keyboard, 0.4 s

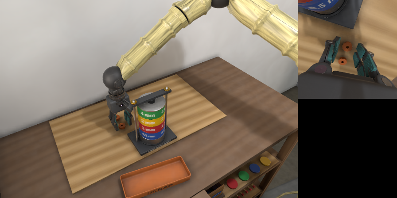R -138 701 663, 0 100 0, -87 0 -50, 49. Base. Camera 748, -2 65 76, 100 3 0

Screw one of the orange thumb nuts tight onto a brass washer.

> f16
